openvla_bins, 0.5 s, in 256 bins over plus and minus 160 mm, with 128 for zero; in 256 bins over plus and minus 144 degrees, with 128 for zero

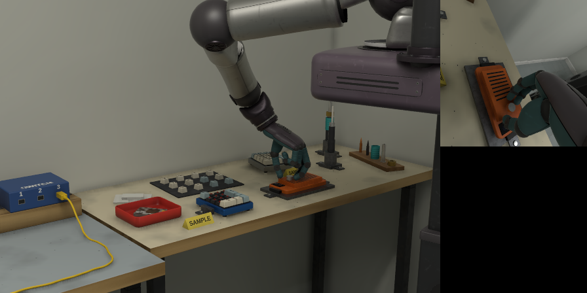R 172 69 1606, -2 97 24, 98 6 -19, 26, tips 15 26 124, 24 67 125, 6 67 125, -10 40 66, -21 39 60. Base. Camera 1311, 0 -97 -24

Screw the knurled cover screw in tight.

129 129 126 128 89 119 69 128 128 128 128 128 128 128 128 128 128 128 128 128 128 128 128 128 128
